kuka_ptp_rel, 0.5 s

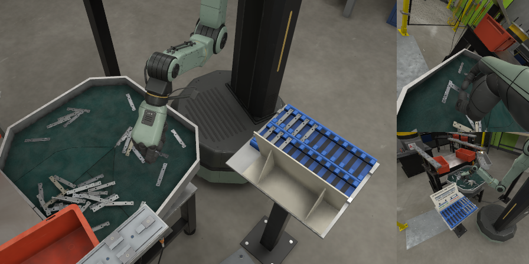R joints -38 5 116 2 -81 -3, 471 338 73, 4 3 -100, 75 66 5, 0, tips 23 42 129, 25 68 131, 8 54 76, -14 52 68. Torso joints 452. Base. Camera 620 923 1010, -26 -52 -81, -89 45 -1

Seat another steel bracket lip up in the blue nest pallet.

PTP_REL {A1 -7.21, A2 -4.68, A3 11.97, A4 7.89, A5 -8.63, A6 -8.91}
GRIP(0.5)
